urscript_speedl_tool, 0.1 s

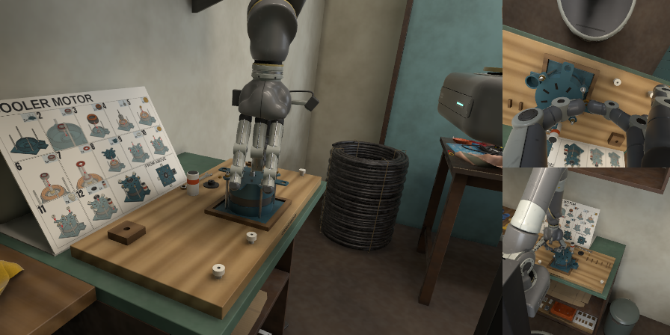R 32 225 641, 0 100 0, -17 0 -99, 2, tips 0 -14 159, 30 115 166, 0 12 161, -30 109 169. Camera 379, 2 34 94, 100 -6 0

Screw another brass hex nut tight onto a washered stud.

speedl(in_tool([0.012, -0.003, 0.036, 0.00, 0.00, 0.00]), a=5)
rq_move(255)
set_thumb([0.000, 0.000, 0.000])
set_index([0.000, 0.000, 0.000])
set_middle([0.000, 0.000, 0.000])
set_ring([0.000, 0.000, 0.000])
